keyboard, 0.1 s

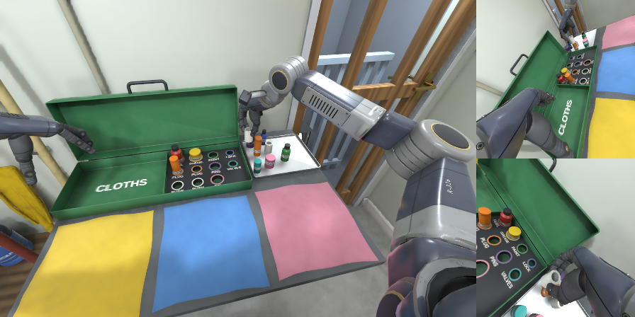R 37 365 538, 0 100 0, -58 0 82, 21, tips 15 30 124, 23 66 125, 6 65 125, -10 43 56, -22 42 51. L -386 298 314, 0 100 0, -55 0 -84, 96, tips 15 12 123, 21 -106 124, 4 -106 125, -13 -107 122, -28 -104 102. Base. Head -12 42. Camera 501, 0 67 74, 100 0 0

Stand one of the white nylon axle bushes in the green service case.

R> a17 s10 x15 thumb 0 2 -1
